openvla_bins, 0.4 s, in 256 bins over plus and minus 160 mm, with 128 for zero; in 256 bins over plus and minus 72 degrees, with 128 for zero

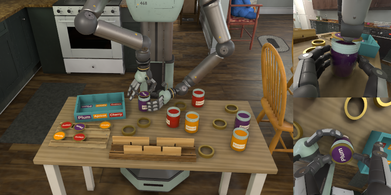R -14 -24 1485, 2 84 55, -92 22 -31, 50, tips 0 -35 134, 23 87 141, 0 33 135, -23 81 143. L -2 28 1517, -89 33 -33, -46 -50 74, 65, tips 0 46 145, 23 -36 147, 0 -36 146, -23 -37 147. Base. Camera 1703, -2 -84 -55

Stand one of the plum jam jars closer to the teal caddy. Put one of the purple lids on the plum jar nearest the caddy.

128 132 130 128 128 128 107 128 124 130 128 136 122 128 134 131 128 141 120 128 128 128 128 128 128 101 128 128 128 128 128 128 128 128 128 128 128 128 128 128 128
